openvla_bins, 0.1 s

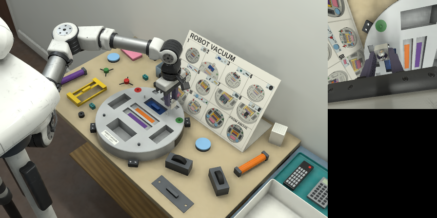R 26 -33 1397, 1 69 72, -67 54 -51, 29. Base. Camera 1906, 0 -70 -72

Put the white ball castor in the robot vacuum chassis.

124 119 141 129 130 130 43 128 128 128
